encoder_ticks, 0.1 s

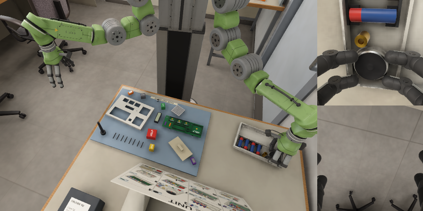R joints 52 -17 94 40 109 160 51, 335 -521 947, 0 0 -100, 99 11 0, 126, tips 18 -74 147, 18 74 147, -18 74 147, -18 -74 147. L joints 36 12 52 37 45 -117 -14, 524 487 815, 13 -3 -99, -94 30 -13, 30, tips 19 24 130, 18 -22 130, -18 -23 131, -18 24 131. Torso joints 669. Base. Camera 908 64 1579, -59 -11 -80, -18 98 0
2640,1855,3116,2506,3293,3871,2630,126,18,-74,147,18,74,147,-18,74,147,-18,-74,147,2458,2180,2636,2467,2562,716,1894,30,19,24,130,18,-22,130,-18,-23,131,-18,24,131,669,0,0,2048

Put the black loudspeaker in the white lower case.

2640,1856,3116,2506,3293,3871,2630,126,18,-74,147,18,74,147,-18,74,147,-18,-74,147,2457,2180,2635,2467,2561,717,1894,36,19,26,131,18,-25,130,-18,-25,131,-18,26,131,669,0,0,2048
